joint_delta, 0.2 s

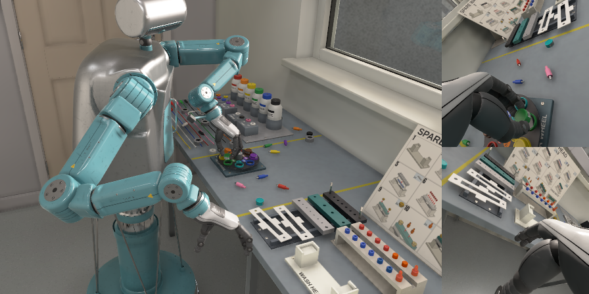R joints -33 42 53 126 65 -72 -5, 320 -495 59, 0 0 -100, 100 0 0, 96, tips 15 -12 123, 23 106 124, 6 106 125. L joints 104 11 -113 135 41 -84 113, 346 -8 63, 0 1 -100, -94 34 0, 18, tips 15 -30 124, 24 -63 125, 6 -62 125. Torso joints 264. Base. Camera 302 -1274 725, 1 89 -45, 100 -1 1

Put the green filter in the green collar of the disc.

L499504500500500505498485t501489497i499506498m500504498 B500500500
